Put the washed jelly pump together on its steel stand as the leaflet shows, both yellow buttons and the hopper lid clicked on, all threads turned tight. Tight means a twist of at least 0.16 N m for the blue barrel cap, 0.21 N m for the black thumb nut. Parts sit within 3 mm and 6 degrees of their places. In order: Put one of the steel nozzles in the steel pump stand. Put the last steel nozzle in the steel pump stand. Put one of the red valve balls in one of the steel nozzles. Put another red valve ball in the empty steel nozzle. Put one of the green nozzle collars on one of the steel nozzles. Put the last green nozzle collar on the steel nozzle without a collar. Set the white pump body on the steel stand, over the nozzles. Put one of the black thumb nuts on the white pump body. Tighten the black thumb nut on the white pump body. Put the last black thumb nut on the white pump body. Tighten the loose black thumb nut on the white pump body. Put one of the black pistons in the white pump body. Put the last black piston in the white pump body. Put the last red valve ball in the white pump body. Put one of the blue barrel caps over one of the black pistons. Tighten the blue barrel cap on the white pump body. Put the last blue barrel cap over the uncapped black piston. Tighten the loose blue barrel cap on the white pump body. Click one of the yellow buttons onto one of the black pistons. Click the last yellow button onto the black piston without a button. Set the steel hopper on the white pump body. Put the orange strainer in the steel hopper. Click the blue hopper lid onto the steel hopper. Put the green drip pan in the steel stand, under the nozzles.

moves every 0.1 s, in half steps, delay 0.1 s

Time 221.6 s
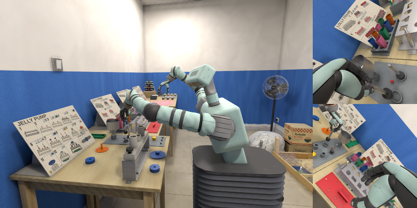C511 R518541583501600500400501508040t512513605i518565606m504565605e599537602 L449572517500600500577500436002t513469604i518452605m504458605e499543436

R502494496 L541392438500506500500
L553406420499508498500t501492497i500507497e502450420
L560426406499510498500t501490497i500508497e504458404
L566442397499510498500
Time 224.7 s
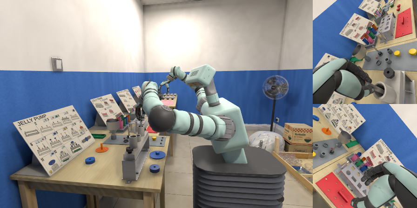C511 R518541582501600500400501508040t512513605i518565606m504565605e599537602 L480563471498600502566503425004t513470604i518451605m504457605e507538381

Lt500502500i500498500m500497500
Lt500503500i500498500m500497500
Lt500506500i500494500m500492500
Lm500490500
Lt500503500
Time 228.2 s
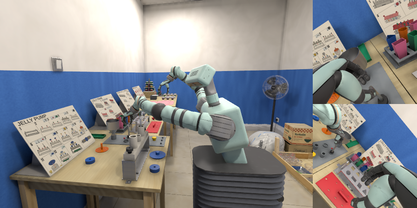C511 R518541583501600500400501508040t512513605i518565606m504565605e599537602 L450591537499597526600500502019t513476604i517445605m504445605e507552457

L504512495i500502499m499500500
Lt500494499i500504499m500501500
L502496496t500501500i500501500m500499500
Lt500497499i500502500m500501500
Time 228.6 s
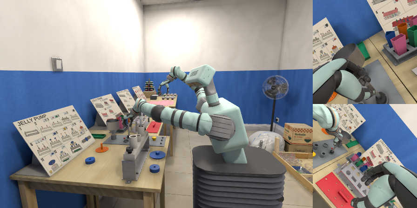C511 R518541583501600500400501508040t512513605i518565606m504565605e599537602 L450594536499597526600500502010t513471604i517450605m503447605e507553457

Lt500501501i500500501
Lt500498501i500503501m500504501
Lt500498500i500504500
Lt500495500i500506500m500505500
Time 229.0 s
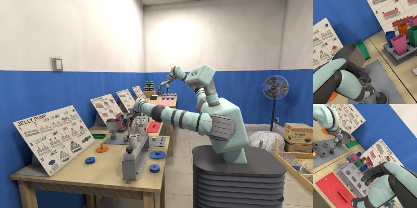C511 R518541583501600500400501508040t512513605i518565606m504565605e599537602 L450594536499597526600500502009t513471605i517451606m503449606e507553457

Lt500498500i500507500m500506500
Lt500501500i500501499m500506499
Lt500498500i500502499m500502500
Lt500493498i500504499m500500499
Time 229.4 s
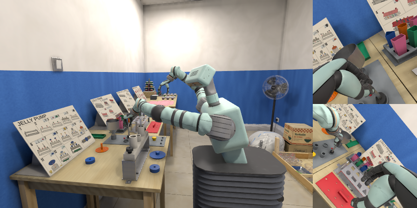C511 R518541583501600500400501508040t512513605i518565606m504565605e599537602 L450594536499597526600500502004t513472605i517456606m503454606e507553457

Lt501488496i500507498m500501498
Lt501488496i499509497m500503498
Lt501492497i499507497
Li500503499m501505498
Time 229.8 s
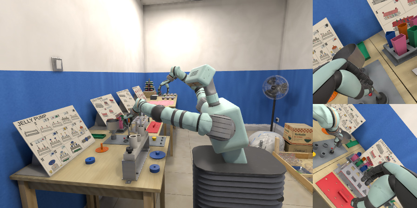C511 R518541583501600500400501508040t512513605i518565606m504565605e599537602 L450594536499597526600500502000t513468604i517459605m503452605e507553457

Li500502499
hold
L503492498
L503472498
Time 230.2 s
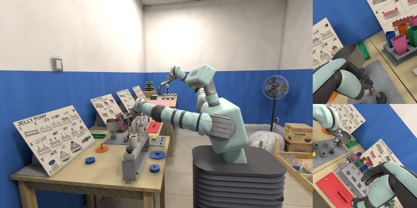C511 R518541583501600500400501508040t512513605i518565606m504565605e599537602 L450594536499597526600500502000t513468604i518458605m504453605e507552458

L505450492
L510434465500504500500
L517426434500510500500e463452414
L521432400500514500500e457450380
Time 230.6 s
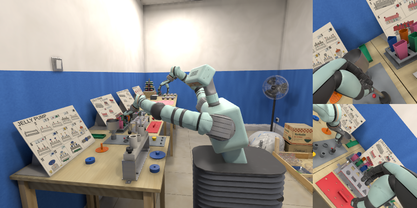C511 R518541583501600499400501508040t512513605i518565606m504565605e599537602 L451583532499597526600501500000t513468604i518458605m504452606e503545448

L526440378499516498500t501491498i499504499m500506497
L528446372498518497500t501490497i499505498m500507497
L530448370498520497500
L530448370498520497500
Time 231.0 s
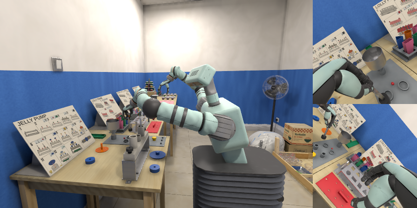C511 R518541582501600500400501508040t512513605i518565606m504565605e599537602 L457571507502597526599501488000t513466604i517459605m503452606e498537416

L529448369498518497500i500503499
L527448370499518498500
L527450370499520498500
L528450372498520497500t499493498i499506498
